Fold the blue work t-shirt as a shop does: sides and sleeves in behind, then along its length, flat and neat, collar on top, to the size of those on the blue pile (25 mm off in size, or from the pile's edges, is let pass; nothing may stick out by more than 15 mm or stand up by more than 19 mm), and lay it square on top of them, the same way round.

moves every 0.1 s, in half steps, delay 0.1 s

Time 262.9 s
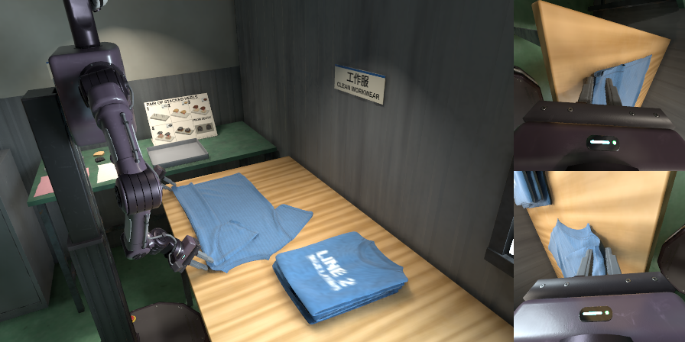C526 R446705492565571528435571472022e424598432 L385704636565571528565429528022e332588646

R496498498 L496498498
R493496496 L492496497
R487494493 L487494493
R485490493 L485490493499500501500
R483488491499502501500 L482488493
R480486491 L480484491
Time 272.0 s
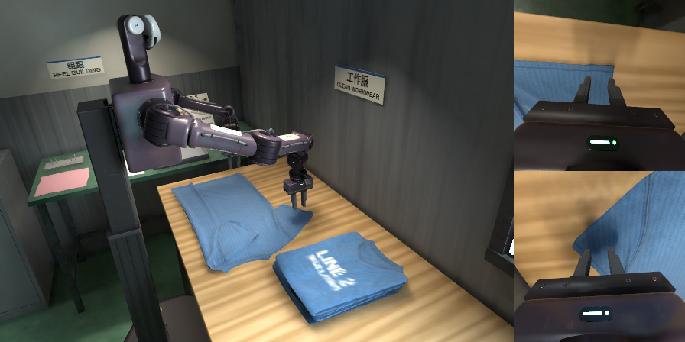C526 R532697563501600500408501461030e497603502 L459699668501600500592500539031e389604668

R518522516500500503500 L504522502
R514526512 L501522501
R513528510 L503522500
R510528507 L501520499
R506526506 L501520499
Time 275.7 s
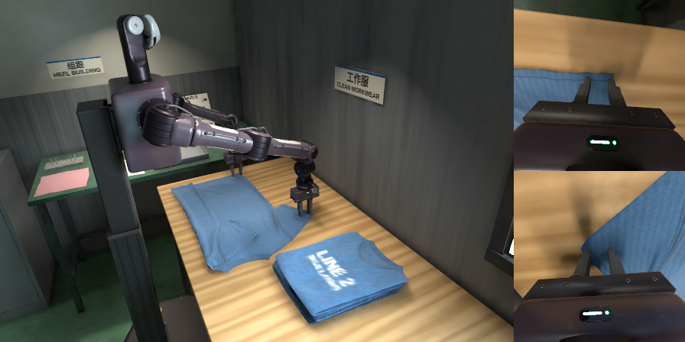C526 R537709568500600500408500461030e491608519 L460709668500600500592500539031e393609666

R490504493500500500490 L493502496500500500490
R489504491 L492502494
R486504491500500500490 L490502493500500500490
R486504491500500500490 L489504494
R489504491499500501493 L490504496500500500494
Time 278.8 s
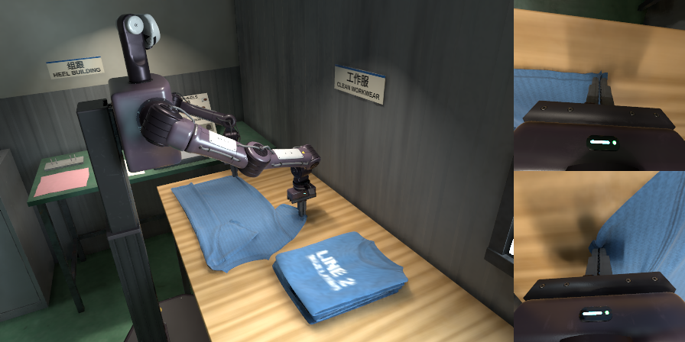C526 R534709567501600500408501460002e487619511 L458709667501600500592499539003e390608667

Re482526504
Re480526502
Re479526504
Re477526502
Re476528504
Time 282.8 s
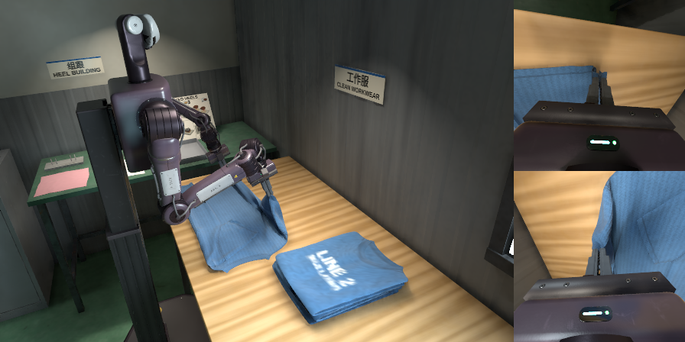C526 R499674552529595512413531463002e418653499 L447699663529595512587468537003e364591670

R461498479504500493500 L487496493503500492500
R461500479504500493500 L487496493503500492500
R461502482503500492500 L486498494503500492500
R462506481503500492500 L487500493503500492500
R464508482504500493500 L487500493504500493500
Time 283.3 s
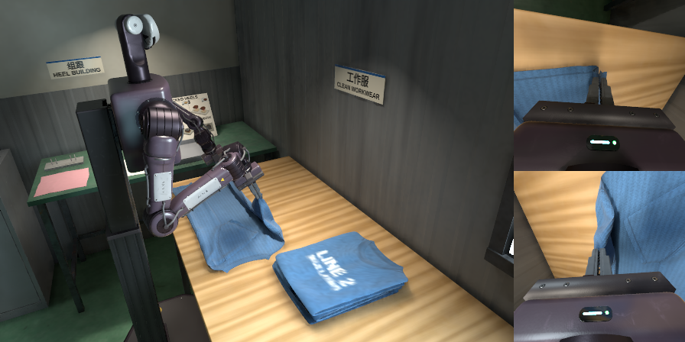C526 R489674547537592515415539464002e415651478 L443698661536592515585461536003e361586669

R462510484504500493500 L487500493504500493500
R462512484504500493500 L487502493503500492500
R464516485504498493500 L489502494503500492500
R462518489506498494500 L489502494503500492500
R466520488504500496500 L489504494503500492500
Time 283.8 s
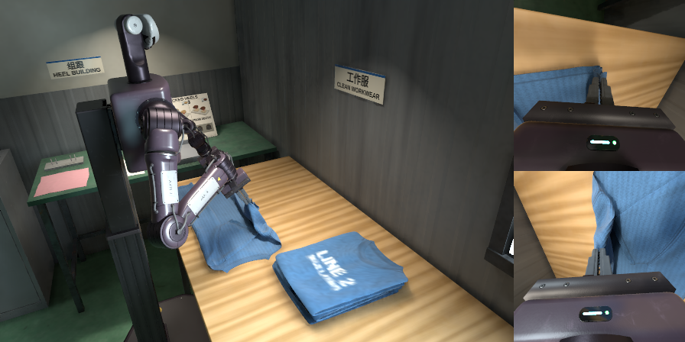C526 R478677543543588518419547465002e440638450 L440699660542589518582454535003e359584668

R473518487502500496500e622434477 L492502494504500493500
R478516491503500497500e607444502 L492502497503500494500
R480516491503500497500e599446516 L493502498502500496500
R480518491502500496500 L492502497502500496500
R482520490502500496500 L492502494503500494500
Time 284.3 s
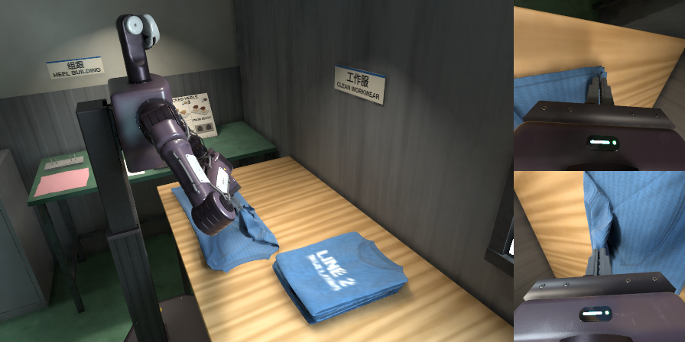C526 R472682541547586520421551467002e471621450 L438700659547586520579449534003e358584668

R483520488502500496500 L493504496503500494500
R479524487502500496500 L493504496503500494500
R475530485502500496500 L492506494503500494500
R475534485500500494500 L492506494503500494500
R473538484 L492506497503500494500
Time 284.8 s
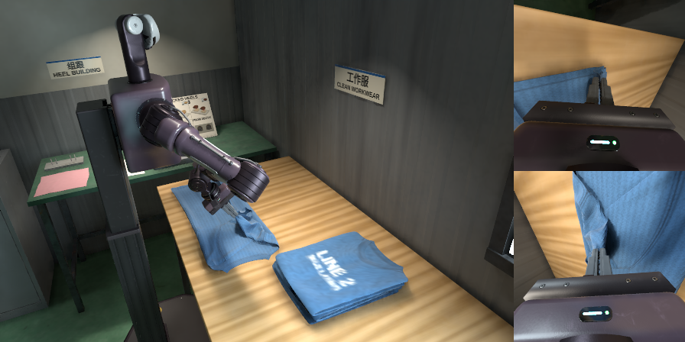C526 R466688538551583522423556468002e490610469 L437702658551583522577444532003e358585668

R476538484501500499500 L492508494
R482534487 L493508493
R486530491 L496506496
R486530491 L494506497
R487526493 L496504496
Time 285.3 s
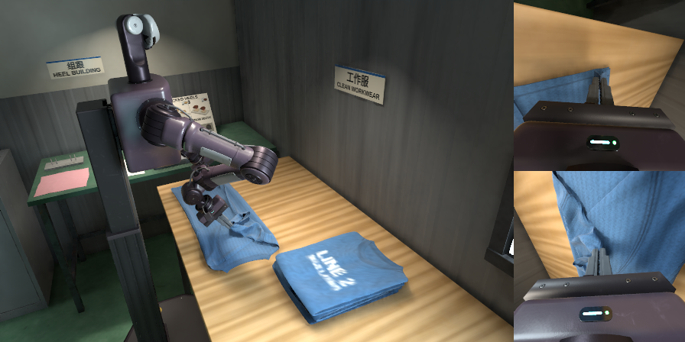C526 R461698536552582522424557468002e494610486 L435704658553582522576443532003e358587668

R490522496 L497504497
R493520496 L496504498
R494516494 L497502497
R496510496
hold
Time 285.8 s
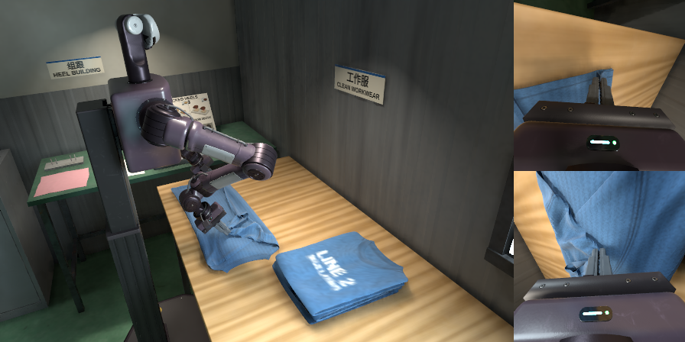C526 R459704535552582522424557468002e494611493 L434706657553582523576443532003e358588668

hold
hold
L499500499
hold
R501500501
hold
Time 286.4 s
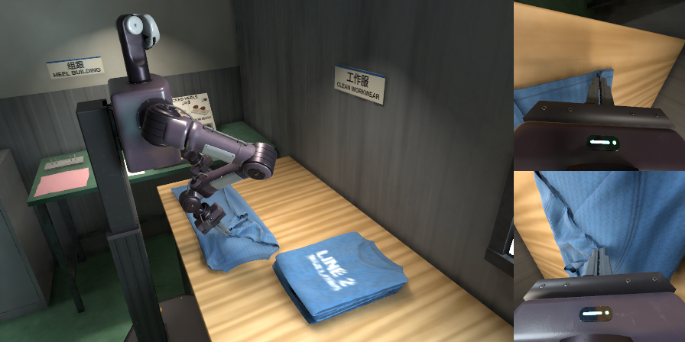C526 R459704535552582522424557468002e494611493 L434706657553582523576443532003e358588668

hold
R500500497
hold
hold
hold
R497496497
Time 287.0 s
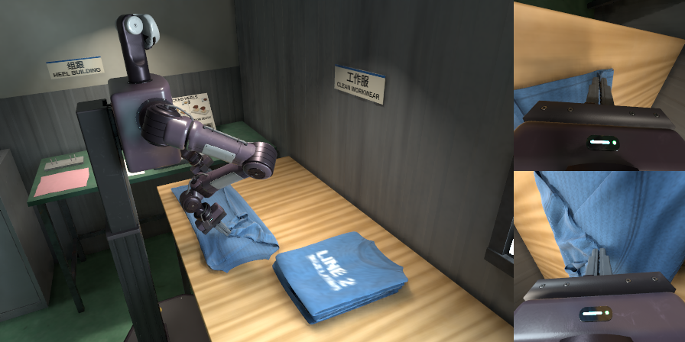C526 R459704535552582522424557468002e494610493 L434706657553582522576443532003e358588668

R496492496
R494490497 L497498497
R494488497
R493490496 L497498497
R492492497 L497498497
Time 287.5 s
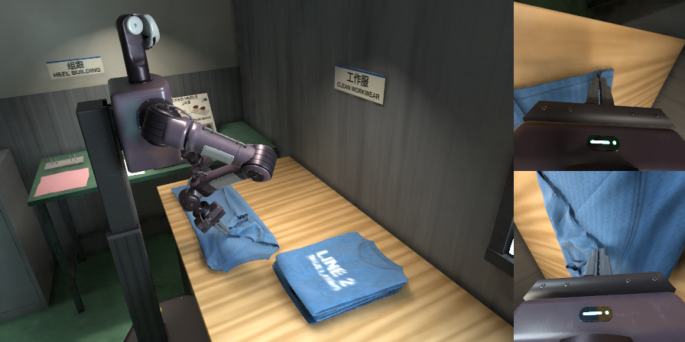C526 R458702535552583522424556468002e493612489 L434706657553582523576443532003e358588668

R493496498 L497498497
R493498496 L497498497
R493502496
R493506496 L497498497
R493508496
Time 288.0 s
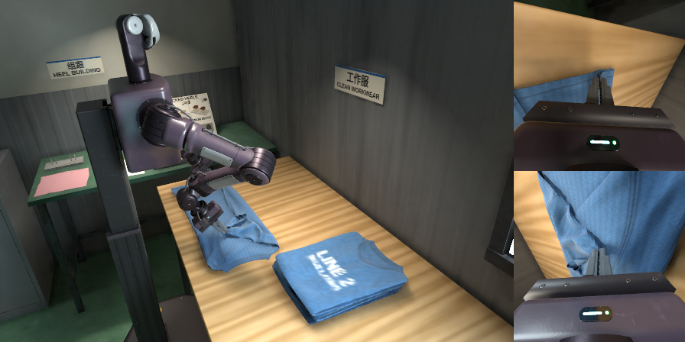C526 R457702534552582522424557468002e493613489 L434706657553582522576443532003e358588668

R493510496
R494510497 L497498497
R497508497
R497504497
hold
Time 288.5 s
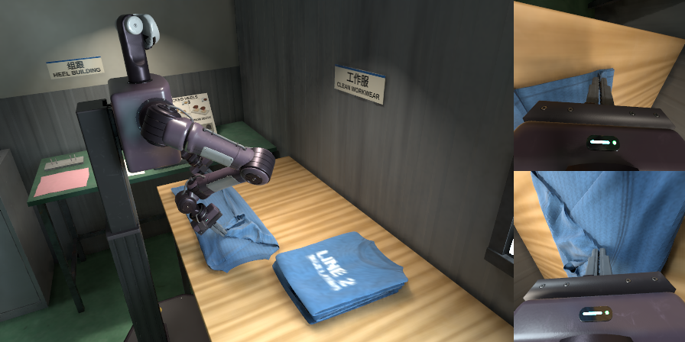C526 R455704534552582522424557468002e492614491 L433706657552582522576443532003e358587668

hold
hold
Re493508496
hold
Re487518493
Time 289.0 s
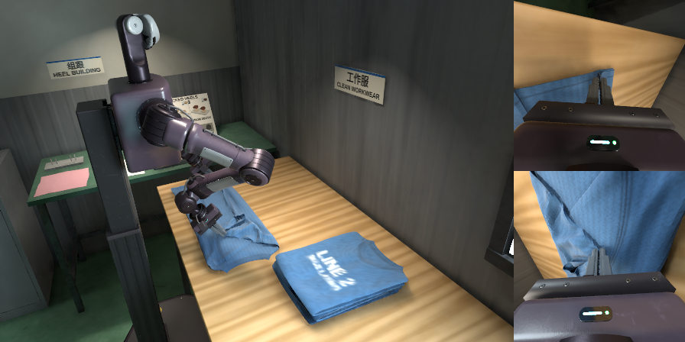C526 R455704534552583522424556468002e492615491 L433706657552582522576443532003e358587668

hold
R500500497499500499520e487518493 L499498499500500500519
Re489514494
R499498499 L501500499
hold
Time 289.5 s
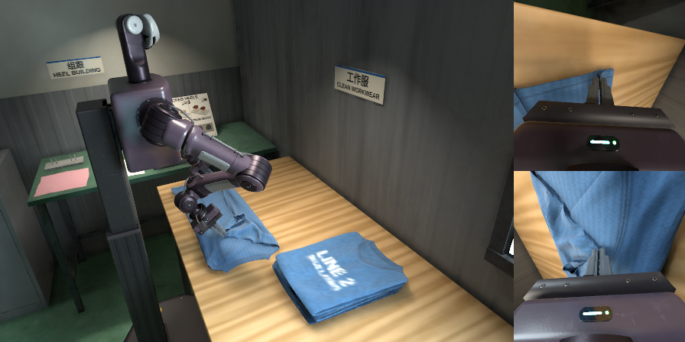C526 R455704534552583522424556468012e489619489 L433706657552582522576443532003e358587668

hold
hold
L497498497
R494498497500500503500 L493496496500500503500
R489498494500500506500 L487496493498500504500
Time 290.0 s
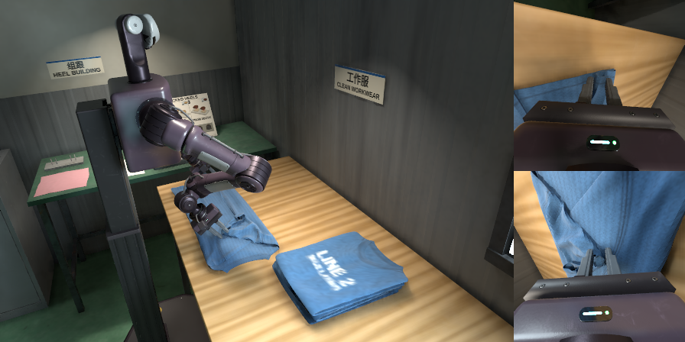C526 R455704534551583522424556468022e489619489 L433706657552583522576444532022e358587668

R482496493497500508500 L483492491497500506500
R475496491494500511500 L476490490497500508500
R476494490494500514500 L475488488497500508500
R480492491493498515500 L478486488496500510500
R490490493494500514500e497496465 L482484490494500511500
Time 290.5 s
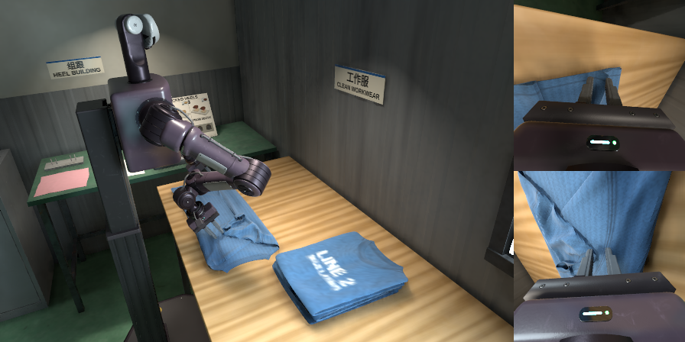C526 R450703532542589517418545464022e488620483 L427703654545587519580451534022e356582668

R493488493495500513500e497496462 L487480493495500513500
R494484494495500513500e488500456 L489480491494500514500
R497482494495500513500e480506450 L489478494494500514500
R497480494495500513500e473516457 L489476494495500513500
R497478497495500513500e477518473 L489474494495500513500
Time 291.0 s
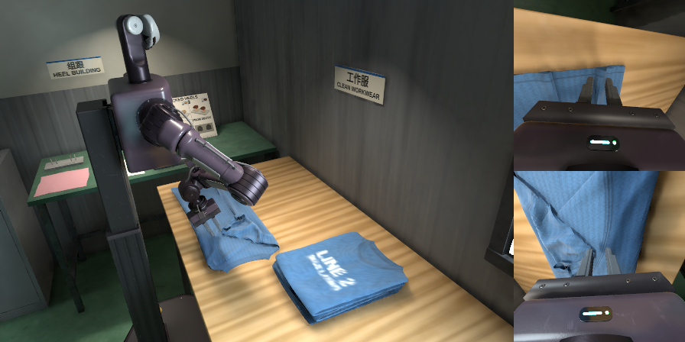C526 R449698531530595513413532463022e483621470 L424698653534593515585463536022e355575667

R496476501498500513500e522478526 L490472496494500514500
R502474496497500511500e568432574 L493470496494500514500
R509474489493500510500e562424565 L493470496494500514500
R509472489491500511500e536436532 L494468497494500511500
R506472492494500511500e521450508 L494468494496500510500
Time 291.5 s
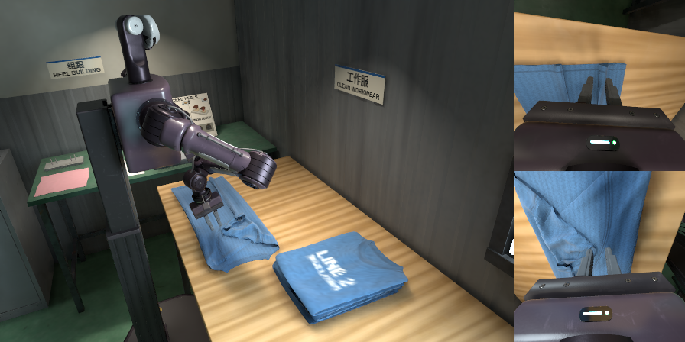C526 R450691530519598508410521461022e494608480 L422690653522597509589476538022e353571666

R504476493496500510500e513460499 L493472493497500511500
R503480494496500507500e511468500 L496478496497500508500
R503486497498500504500e507474502 L497484497497500506500
R500492500 L497492500
hold
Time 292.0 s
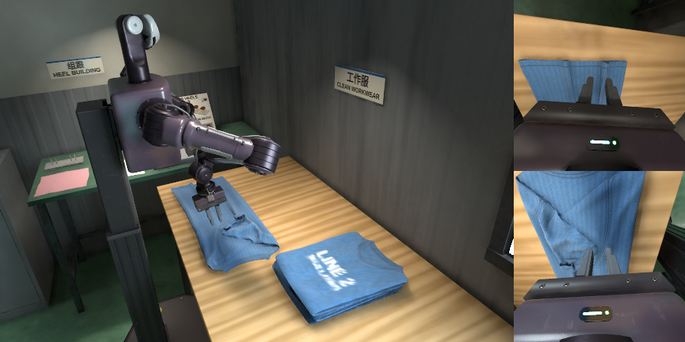C526 R451687529513599506409514461022e497601480 L421685652516598507591483539022e353571666

hold
hold
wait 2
L500500497
hold
hold
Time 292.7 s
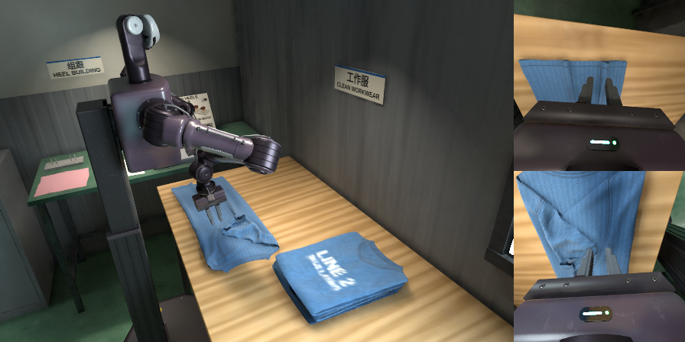C526 R451687529513599506409514461022e497601480 L421685652516598507591483539022e353571666

hold
R506500500499498501504e503488497
R515500505499494501503e504480493 L500498497
R527500508499492501500e505476485
R534502509499490501500
R541502514498484504500
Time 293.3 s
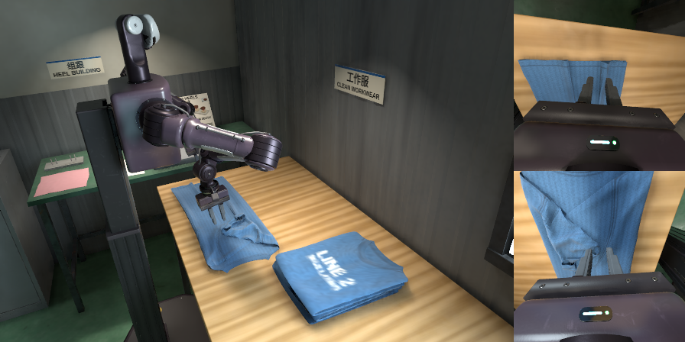C526 R455687531512599505411513456026e497596477 L422685652516598507591483539022e353571666

R543502517498482504506
R546504517497482503500
R546506517497480503509
R543506517497480506500
R538506514497480506503
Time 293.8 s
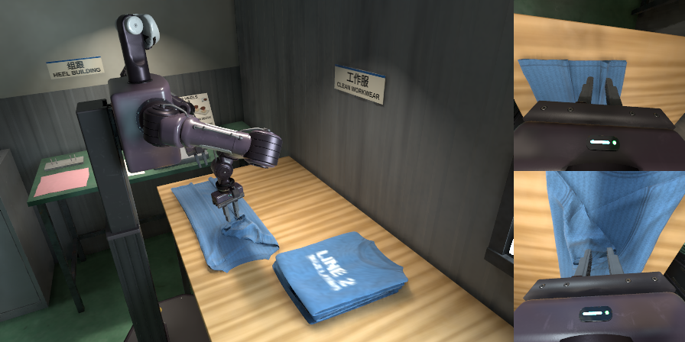C526 R468688536507600504420508441034e497592473 L422685652516598507591483538022e353571666

R534508512497480503500
R528510512497480503504
R524510510498480504500e504490516
R518510510498480504500e505492514
R513510507497480503500
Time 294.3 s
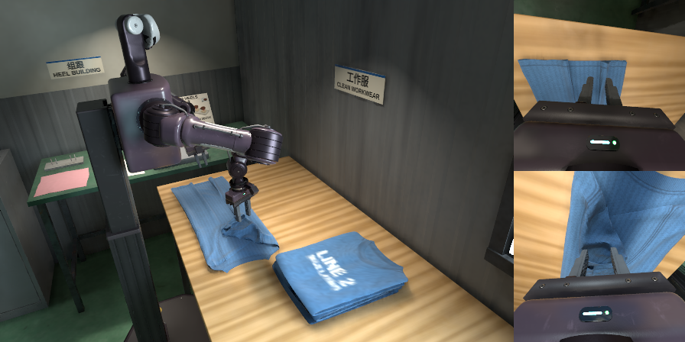C526 R476691540502600502433503426040e498591476 L422685652516598507591483538022e353571666

R507510504497482503504
R503512503497486503500
R497516503499490501500
R496522501500492500500
R496526501500494500500
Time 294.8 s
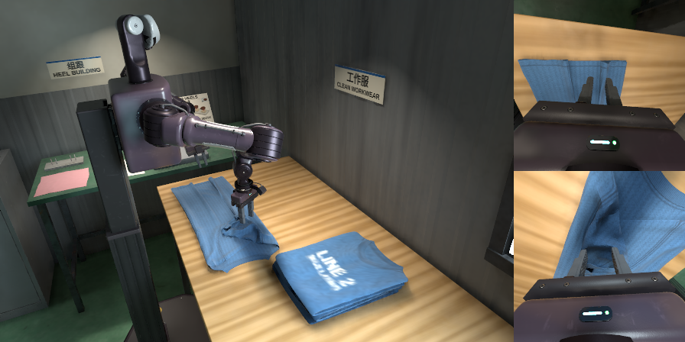C526 R478695542500600499444499417044e499593480 L422685652516598507591483538022e353571666

R493526501500496500500
R492526500500496500500
R492522500501496499500
R490518501503496500505
R489512503501496501500
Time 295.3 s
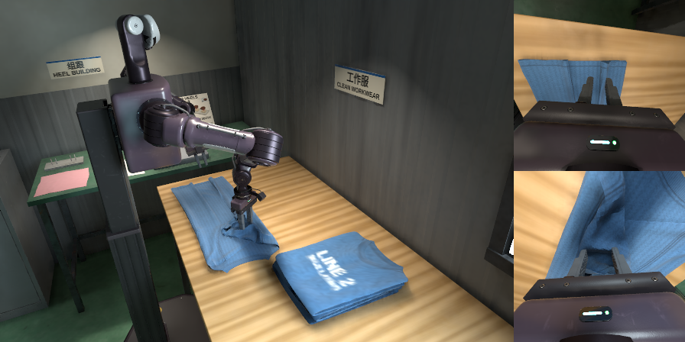C526 R476702543500600499448499415044e498597482 L422685652516598507591483538022e353571666

R487508504500496500503
R486506505
R483504505
R480502508500498500500
R479502507
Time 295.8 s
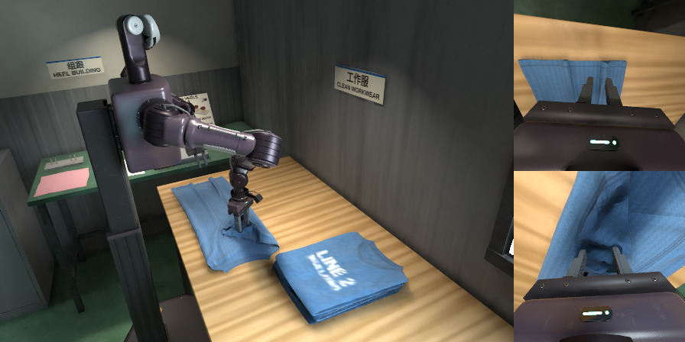C526 R472704544500600499450499414047e498599486 L422685652516598507591483538022e353571666

R479502507500498500500
R477502505500496500506
R479500504500496500500
R480498502500494500511
R480498502500494500500
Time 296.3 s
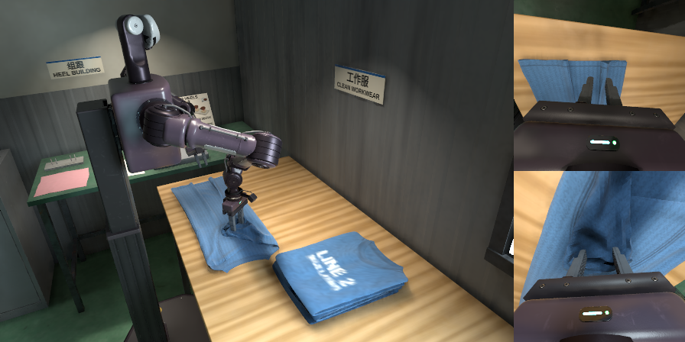C526 R466705547500600499453499412047e498601490 L422685652516598507591483538022e353571666

R480500502500492500512
R480500502501492499500
R480500502501492499505
R480500502501492501500
R482498501501494501503e498498516
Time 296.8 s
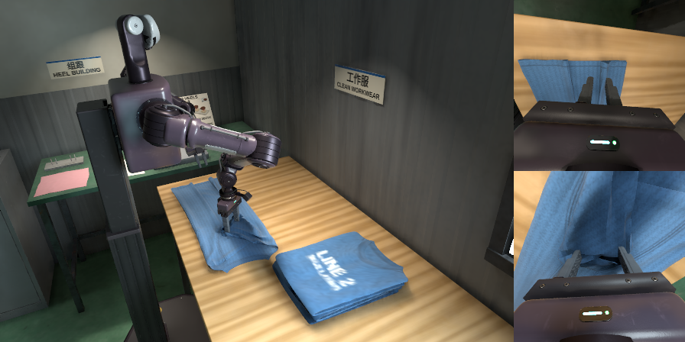C526 R461705548500600500460500409069e497602493 L422685652516598507591483538022e353571666

R483498500500494500500
R489500500500494500500
R490500498500496500500
R493498498
R496498498
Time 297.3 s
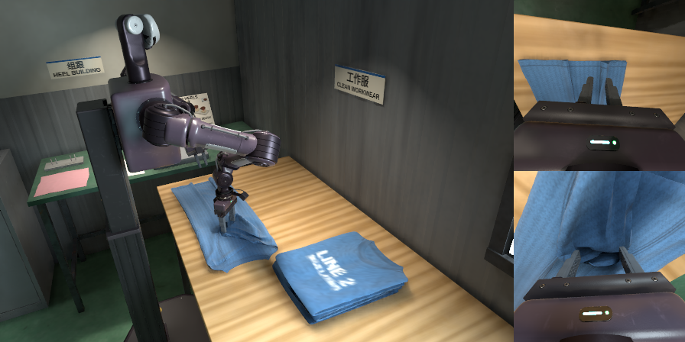C526 R458705548500600499464499407072e497602495 L422685652516598507591483539022e353571666

R499500499500500500504
R499500499
hold
hold
R497498497500500500504
R497498497500500500496
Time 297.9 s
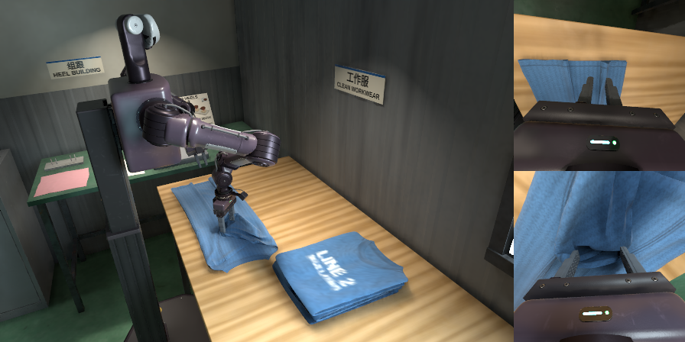C526 R457705549500600499464499407076e497602496 L422685652516598507591483538022e353571666

R500500497
hold
hold
hold
R496498498500498500503
R494498500500498500506
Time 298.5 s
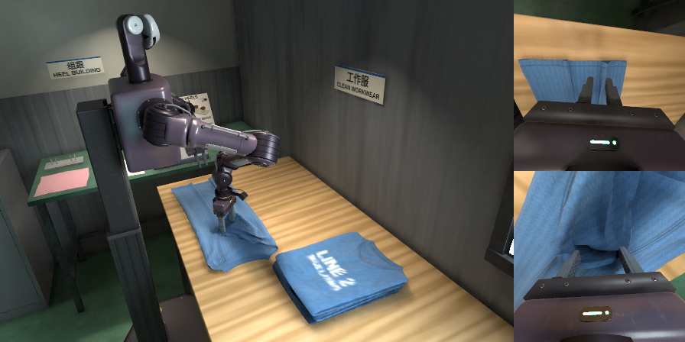C526 R457705548500600499464499407072e497602496 L422685652516598507591483538022e353571666

R492500500501498499500
R489500500501496499511
R486498500501494501500
R486498500501494501506
R483500500500496500500
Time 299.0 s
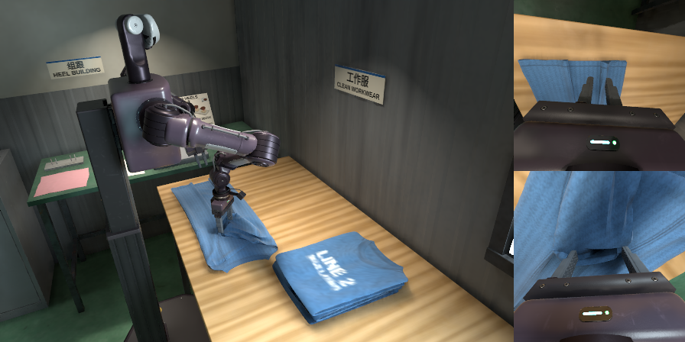C526 R455705549500600500467500405083e497603497 L422685652516598507591483539022e353571666

R483500500500494500505
R484498501501494499500
R486498500501494499505
R484500498500494500500
R483498500500494500500
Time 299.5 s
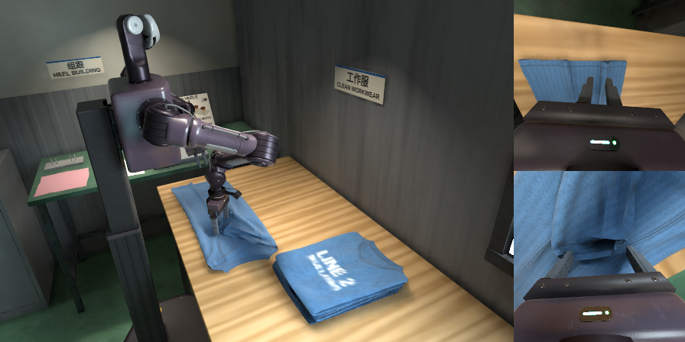C526 R451705550500600500473500404098e496604500 L422685652516598507591483539022e353571666

R483498500500496500500
R484498498500496500505
R484498498
R486498500500496500503
R486498500500496500500
